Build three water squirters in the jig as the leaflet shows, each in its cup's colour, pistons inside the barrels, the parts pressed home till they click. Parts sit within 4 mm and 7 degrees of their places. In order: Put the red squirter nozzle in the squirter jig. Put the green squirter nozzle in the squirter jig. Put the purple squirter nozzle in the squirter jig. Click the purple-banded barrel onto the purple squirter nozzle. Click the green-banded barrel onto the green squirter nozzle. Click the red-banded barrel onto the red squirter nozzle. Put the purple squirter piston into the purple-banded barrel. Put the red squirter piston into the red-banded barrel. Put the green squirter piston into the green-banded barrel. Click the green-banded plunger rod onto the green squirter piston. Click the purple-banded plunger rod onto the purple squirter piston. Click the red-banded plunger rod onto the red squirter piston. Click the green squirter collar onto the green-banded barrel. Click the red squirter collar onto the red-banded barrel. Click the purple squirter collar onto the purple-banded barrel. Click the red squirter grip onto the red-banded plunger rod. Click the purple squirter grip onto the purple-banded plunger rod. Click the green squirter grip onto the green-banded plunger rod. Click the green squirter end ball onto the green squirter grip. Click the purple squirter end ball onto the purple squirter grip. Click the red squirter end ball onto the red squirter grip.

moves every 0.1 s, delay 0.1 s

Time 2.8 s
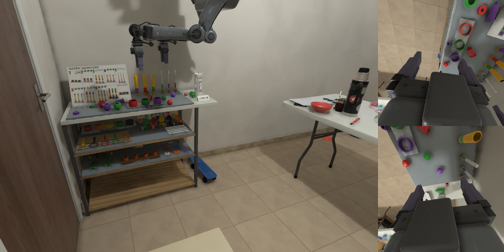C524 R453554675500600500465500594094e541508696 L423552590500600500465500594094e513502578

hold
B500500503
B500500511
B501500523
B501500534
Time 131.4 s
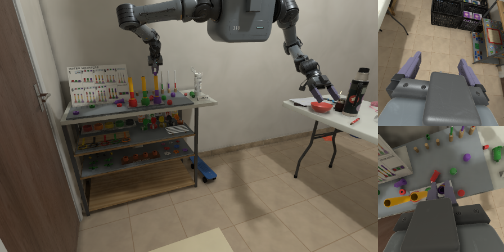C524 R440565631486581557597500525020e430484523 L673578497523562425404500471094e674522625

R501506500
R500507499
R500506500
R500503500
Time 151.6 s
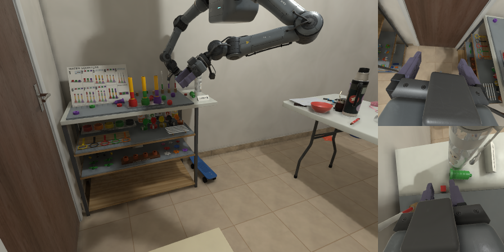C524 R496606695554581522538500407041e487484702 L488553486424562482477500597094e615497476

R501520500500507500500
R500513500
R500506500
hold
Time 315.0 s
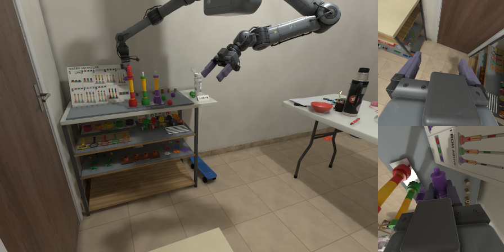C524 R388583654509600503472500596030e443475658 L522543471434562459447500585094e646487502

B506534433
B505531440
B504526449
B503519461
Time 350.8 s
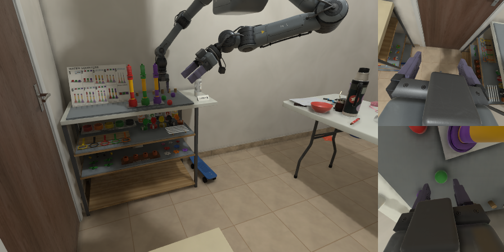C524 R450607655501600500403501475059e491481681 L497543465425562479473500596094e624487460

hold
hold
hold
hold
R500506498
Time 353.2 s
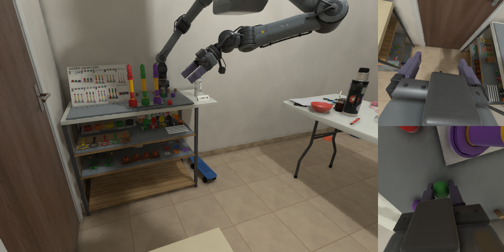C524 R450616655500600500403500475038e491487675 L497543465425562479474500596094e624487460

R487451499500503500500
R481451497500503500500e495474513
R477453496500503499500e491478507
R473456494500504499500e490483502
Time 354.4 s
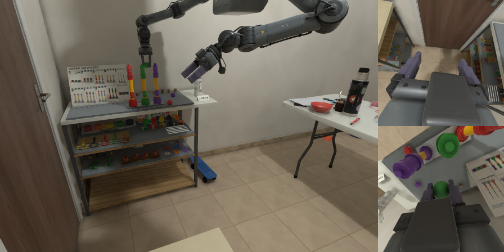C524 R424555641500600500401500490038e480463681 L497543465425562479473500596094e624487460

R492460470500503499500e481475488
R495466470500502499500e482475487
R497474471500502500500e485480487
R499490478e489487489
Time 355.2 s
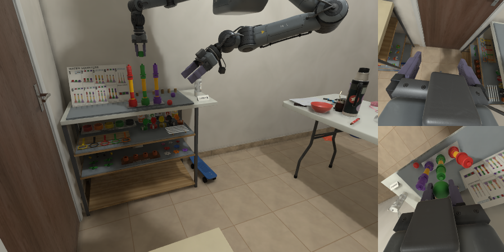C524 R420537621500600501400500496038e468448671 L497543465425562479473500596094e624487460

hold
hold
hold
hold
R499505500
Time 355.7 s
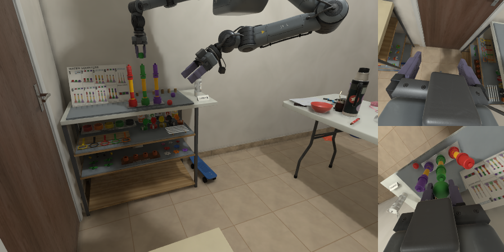C524 R420539621500600500400500495038e468448671 L497543465425562479473500596094e624487460

R499511501
R500517501
R500519500
R500516500
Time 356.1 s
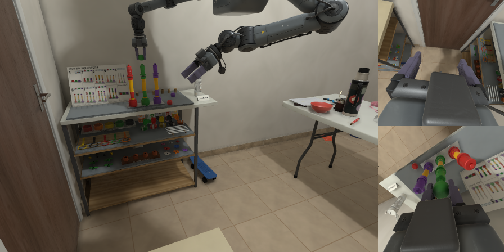C524 R420543621500600500400500496038e468450670 L497543465425562479473500596094e624487460

R500512500
R500510501
R500510501
R502511501
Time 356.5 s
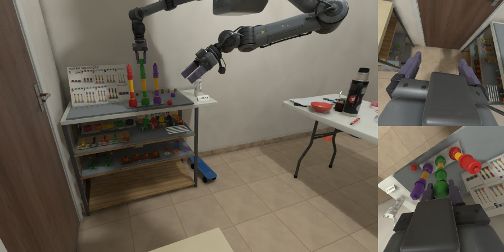C524 R420549621500600500400500495038e467452669 L497543465425562479473500596094e624487460

R504512501
R506516502
R507519502
hold
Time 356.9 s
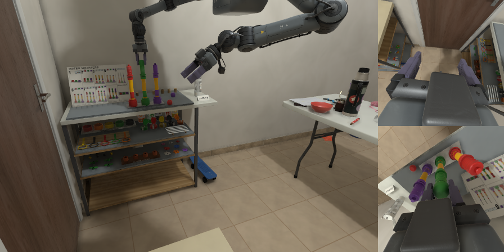C524 R420551621499600500400499496038e467453669 L496543465424562479473500596094e624487460

R508517502
R505509501
R503501499
R501496499
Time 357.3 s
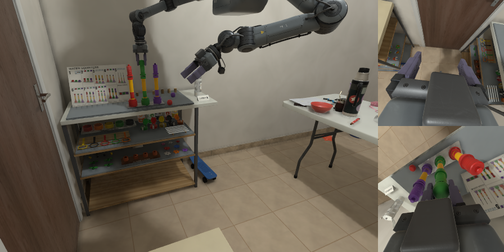C524 R420551621499600500400499496038e468454669 L496543465424562479473500596094e624487460

R500492499
R499484500
R499482500
R500488500500500499500
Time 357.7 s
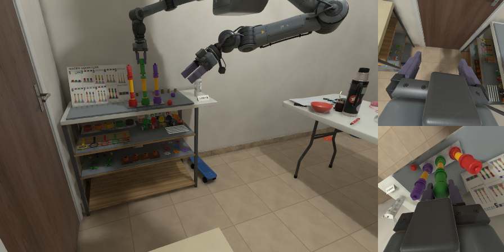C524 R420548621499600500400499495038e468452670 L497543465425562479473500596094e624487460

hold
hold
R500500500
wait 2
R500507500
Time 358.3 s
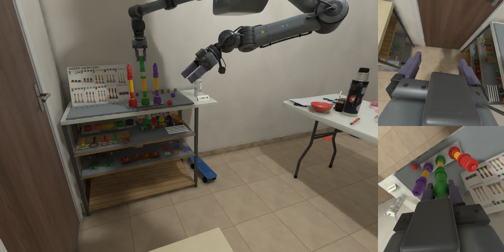C524 R420545621500600500400500495038e468451670 L497543465425562479473500596094e624487460

R500513500
R501515500
R501513500500500500517
R500508500
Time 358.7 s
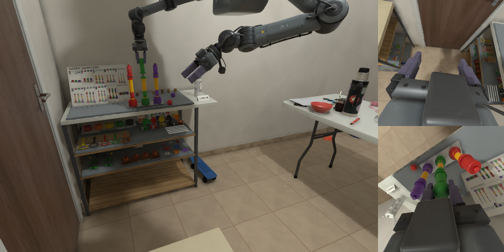C524 R420548621500600500400500495038e467453669 L497543465425562479473500596094e624487460

R500504500
hold
hold
hold
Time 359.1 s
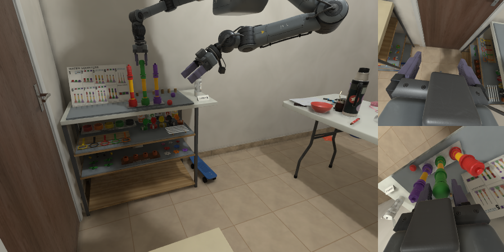C524 R420552621500600500400500495055e467454669 L497543465425562479473500596094e624487460

hold
hold
R500494500
R500486500e501491503
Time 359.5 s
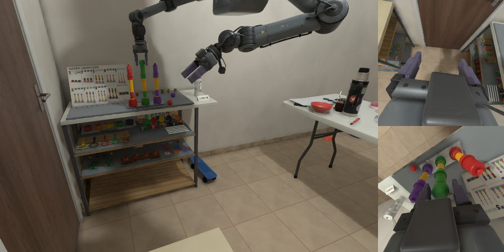C524 R420552621500600500400500495055e467454669 L497543465425562479473500596094e624487460

R499475500e501487504
R500468501500500500503e500480505
R501469506e504478509
R503474513e506484511
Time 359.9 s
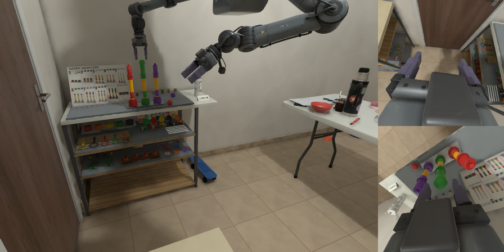C524 R420540621499600500400499495055e468448670 L497543465425562479473500596094e624487460

R506491522
R509508530
R511521535
R512529536
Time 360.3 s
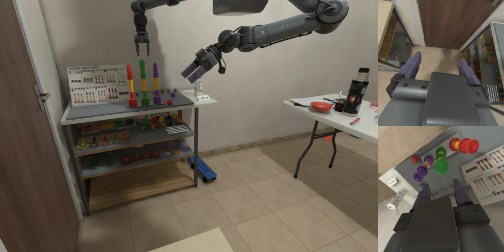C524 R423538632500600500400500495058e472444677 L497543465425562479473500596094e624487460

R515534535
R517535533
R519535531
R521535530
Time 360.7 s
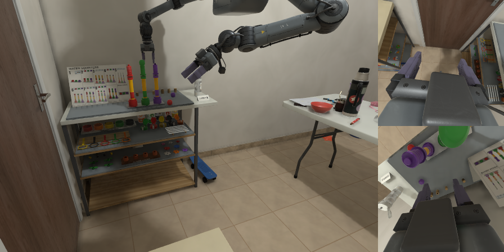C524 R428551646500600500400500495058e480449685 L497543465425562479474500596094e624487460

R523535528e515505510
R524535526e514503509
R526535524
R529535523500501500500
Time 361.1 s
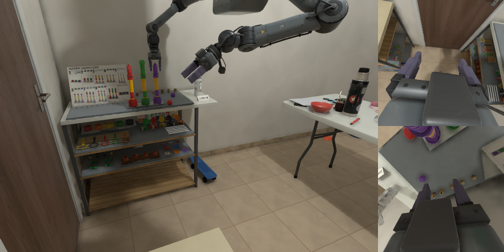C524 R437567659500600500400500495058e486451690 L496543465425562479474500596094e624487460

R531534520
R532534519
R532535517
R532535514
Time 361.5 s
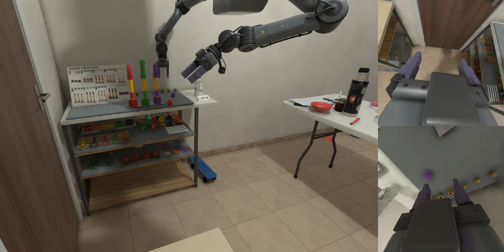C524 R452585670500600500400500496058e492455693 L497543465425562479473500596094e624487460

R532536511
R529537511
R520533507
R512527503
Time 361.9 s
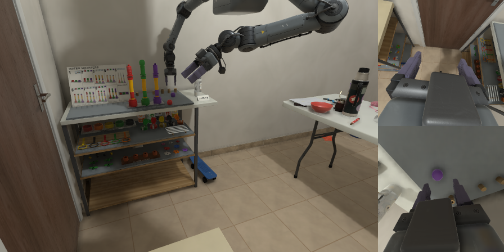C524 R464599675500600500400500496058e494462692 L497543465425562479473500596094e624487460

R505520501
R501513500
R500506500
R499501500
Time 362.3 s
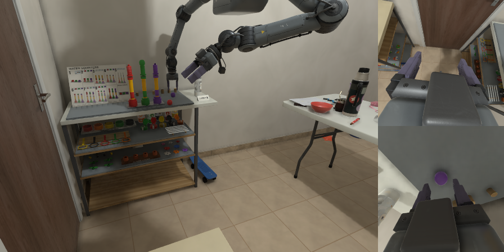C524 R468609676500600500400500496058e492469689 L497543465425562479473500596094e624487460

hold
hold
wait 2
R500506500e495503495
R500514499
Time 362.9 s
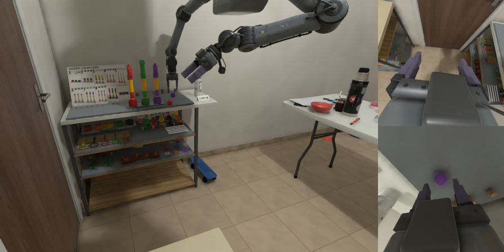C524 R467609676500600500400500496058e492469688 L497543465425562479473500596094e624487460

R499523498499500500500
R501528499
R501524500
R500515500500500500460
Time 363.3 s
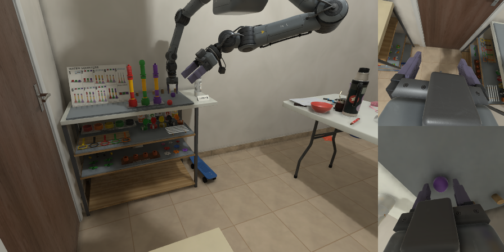C524 R467618676500600499400500496058e490476682 L497543465425562479473500596094e624487460

R499507500500500500460
R499503500501500500460
R500501501
hold
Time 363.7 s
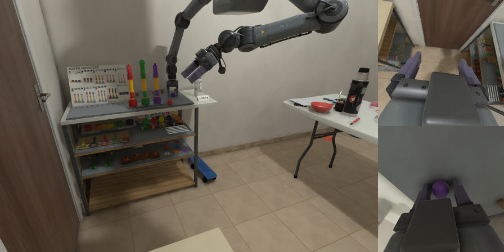C524 R467623676500600500400500496058e490481679 L497543465425562479473500596094e624487460

R500500501500500500460
R500500500500500500490
R500500499500500500490
R500500500500500500490
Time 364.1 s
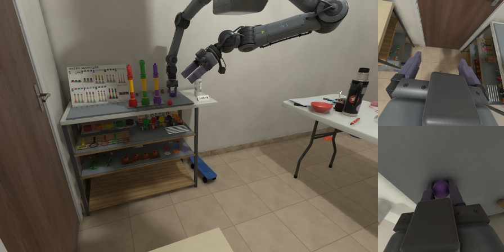C524 R467623676500600500400500496038e490481679 L497543465425562479473500596094e624487460

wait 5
R500493500
R500484499
R499471499
R498459498
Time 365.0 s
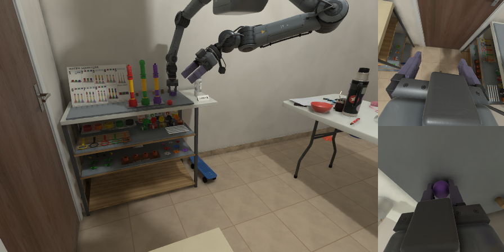C524 R467619676500600500400500496038e490478682 L497543465425562479473500596094e624487460

R496452495
R494450490
R491451484
R489453480
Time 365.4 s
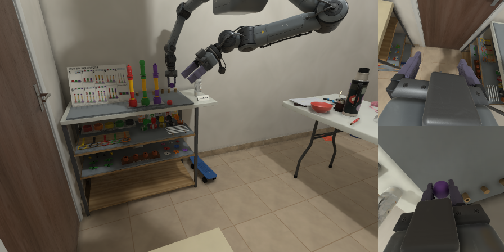C524 R466599673500600500400500496038e494462692 L497543465425562479474500596094e624487460

R486456477e503478507
R484457474
R483457473
R484458473
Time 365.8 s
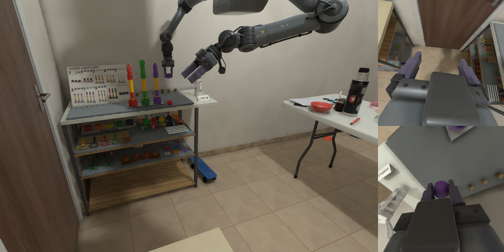C524 R460579663500600500400500496038e496452696 L497543465425562479474500596094e624487460

R483459473
R483459472500499500500
R483459472
R483458472
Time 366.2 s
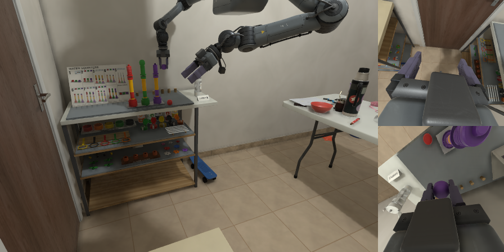C524 R454562652500600500400500496038e495448696 L497543465425562479473500596094e624487460

R483458472
R484460473
R485466475e481492488
R486474477e481493487
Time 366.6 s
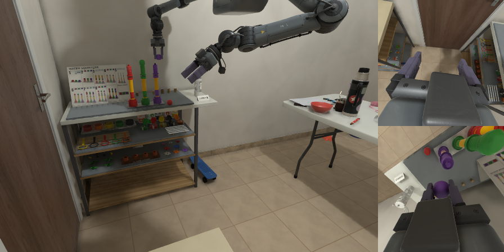C524 R446541638499600500400499495038e488446692 L497543465425562479473500596094e624487460

R490490483e486497490
R494505489
R497511495
R499511499
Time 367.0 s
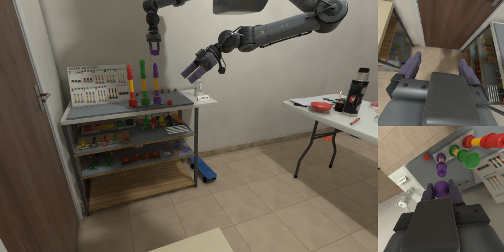C524 R442536630500600500400500495038e482444687 L497543465425562479473500596094e624487460

R500507500
hold
R500500500
hold
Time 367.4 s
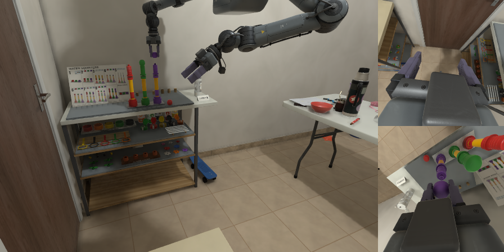C524 R442539630500600500400500495038e481446686 L497543465425562479473500596094e624487460

hold
hold
R499504498
R499510497
R499515497
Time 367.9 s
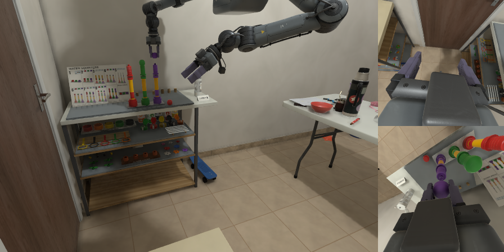C524 R442539630500600500400500495038e481446686 L497543465425562479473500596094e624487460

R499518498
R499516499
R500512499
R500510500
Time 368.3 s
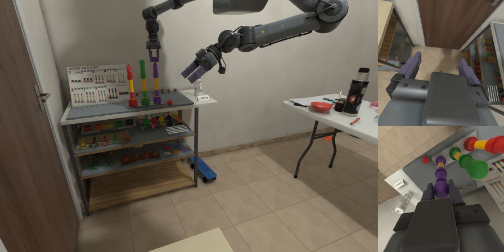C524 R441547629500600500400500495038e479449684 L497543465425562479473500596094e624487460

R500510500
R501511501
R503511502
R505514502
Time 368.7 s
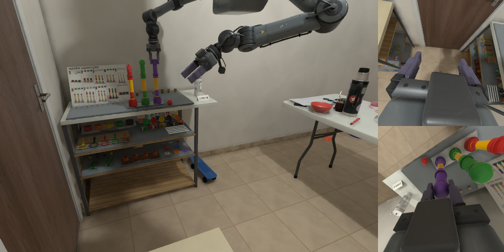C524 R441550629499600500400499495038e479450683 L496543465425562479473500596094e624487460

R507517501
R507517501
R508515501
R506509500
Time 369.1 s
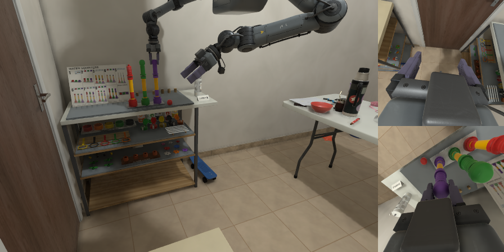C524 R441551629498600500400498495038e479451684 L496543465424562479473500596094e624487460

R503502500
R502498499
R501493499
R500485500
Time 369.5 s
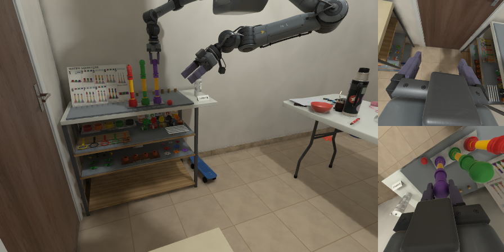C524 R441550629498600500400498495038e479451684 L497543465425562479473500596094e624487460

R500481500499500498500
R501488500e499493500
R501497500500500498500e498496499
Re498498499
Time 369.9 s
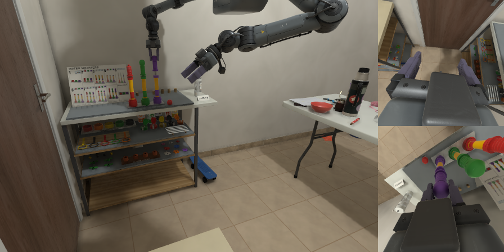C524 R441545629499600500400499495038e480448685 L496543465425562479474500596094e624487460

hold
hold
hold
hold
R501506500
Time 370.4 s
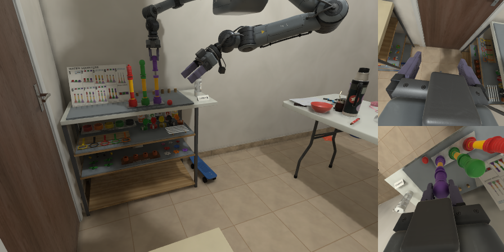C524 R441544629499600500400499495038e479447685 L497543465425562479473500596094e624487460

R501512500
R501514499
R501512500500500499517
R501508500
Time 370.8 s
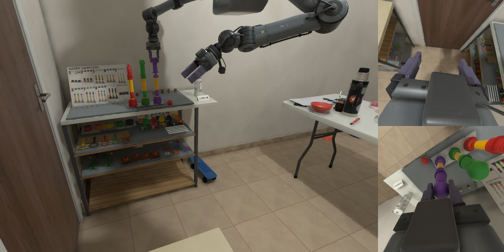C524 R441549629499600500400499495038e479449684 L497543465425562479473500596094e624487460

R501504500
hold
hold
hold
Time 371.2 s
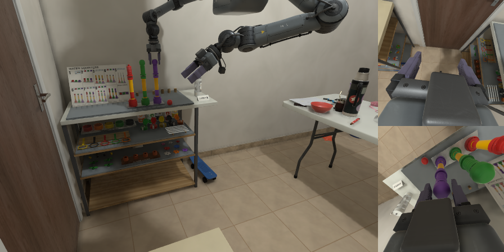C524 R441551629500600500400500495051e479450683 L497543465425562479473500596094e624487460

hold
hold
R500493500
R500484500
